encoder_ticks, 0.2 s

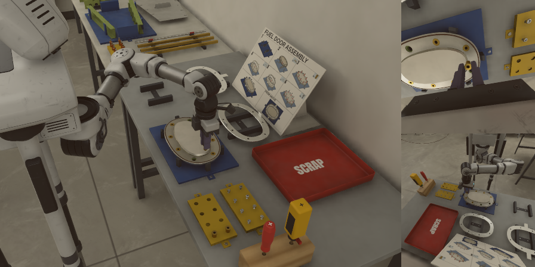R joints -58 99 78 124 76 94 -67, 628 -38 948, 0 0 -100, -1 -100 0, 16. Torso joints 588. Base. Camera 191 -951 1788, 33 71 -62, 91 -41 1
1392,3179,2936,3454,2908,3121,1284,16,588,0,0,2048

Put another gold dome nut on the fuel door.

1336,3160,2936,3413,2930,3143,1383,0,588,0,0,2048
